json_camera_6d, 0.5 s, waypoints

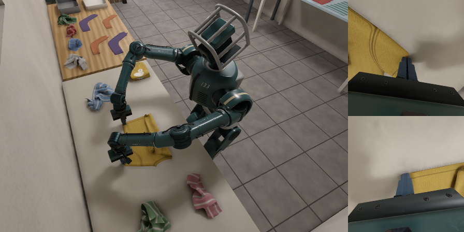R -305 41 1267, -2 64 77, 90 -32 29, 0. L -266 241 1102, -1 63 77, -90 34 -29, 2. Base. Camera 1879, 1 -64 -77
{"right": {"position": [-0.305, 0.041, 1.267], "rotation": [-0.434, -0.698, 0.569, 0.901, -0.323, 0.291], "gripper": 0.000}, "left": {"position": [-0.266, 0.241, 1.102], "rotation": [0.444, 0.698, -0.562, -0.896, 0.336, -0.290], "gripper": 0.002}, "base": [0.000, 0.000, 0.000]}

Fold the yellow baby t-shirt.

{"right": {"position": [-0.305, 0.039, 1.263], "rotation": [-0.383, -0.711, 0.590, 0.924, -0.290, 0.250], "gripper": 0.023}, "left": {"position": [-0.265, 0.243, 1.104], "rotation": [0.442, 0.693, -0.569, -0.897, 0.339, -0.284], "gripper": 0.002}, "base": [0.000, 0.000, 0.000]}
